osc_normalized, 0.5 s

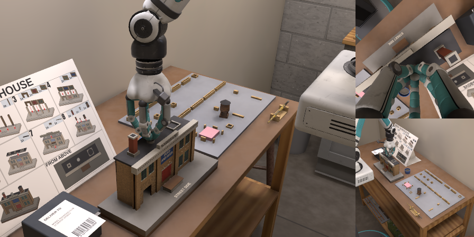R 480 263 168, -10 9 -99, 99 -1 -10, 6, tips 0 -11 146, 10 -3 146, 6 9 146, -7 9 146, -10 -4 147. Base. Camera -16 952 690, 45 -74 -49, -84 -54 4

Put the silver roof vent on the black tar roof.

[-0.011, 0.014, -0.008, -0.134, -0.174, 0.013, 1.00, 0.000, 0.000, 0.000, 0.000, 0.000, 0.000, 0.000, 0.000, 0.000, 0.000, 0.000, 0.000, 0.000, 0.000, 0.000, 0.000, 0.000, 0.000]
